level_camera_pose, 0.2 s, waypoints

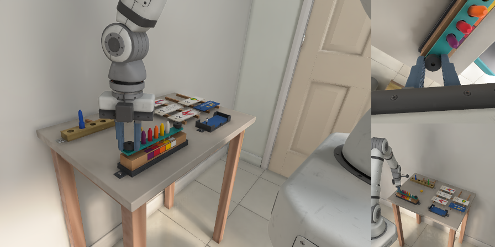R -113 262 443, -1 100 1, 100 1 5, 24. Base. Camera 1090, 3 41 91, 100 -7 0
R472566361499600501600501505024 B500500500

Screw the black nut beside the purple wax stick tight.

R472566361499600500594501466019
